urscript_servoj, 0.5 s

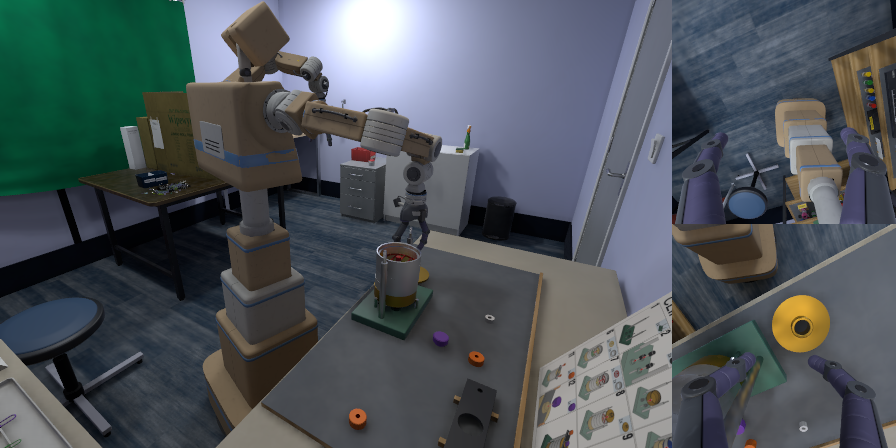R joints 39 85 -55 104 -75 -7 116, 254 -527 130, 0 1 -100, 99 -17 0, 61, tips 0 -41 146, 0 36 147. L joints 128 10 -119 90 -68 37 -103, 411 149 353, 0 0 -100, 0 -100 0, 126, tips 0 75 146, 0 -74 147. Torso joints 604. Base. Camera -490 -1101 590, 57 72 -38, 78 -62 0
servoj([0.6805, 1.4858, -0.9538, 1.8121, -1.3155, -0.1261, 2.0310]) # right
rq_move(132) # right
set_thumb([0.000, -0.041, 0.146]) # right
set_index([0.000, 0.036, 0.147]) # right
servoj([2.2403, 0.1733, -2.0855, 1.5663, -1.1925, 0.6527, -1.7944]) # left
rq_move(0) # left
set_thumb([0.000, 0.075, 0.146]) # left
set_index([0.000, -0.074, 0.147]) # left
set_torso([0.604])
set_base([0.000, 0.000, 0.0000])

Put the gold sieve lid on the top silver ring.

servoj([0.6770, 1.2812, -0.9799, 1.6140, -1.2877, -0.2395, 1.9327]) # right
rq_move(151) # right
set_thumb([0.000, -0.035, 0.146]) # right
set_index([0.000, 0.034, 0.146]) # right
servoj([2.2411, 0.1738, -2.0840, 1.5691, -1.1931, 0.6525, -1.7922]) # left
set_base([0.000, 0.000, -0.0002])
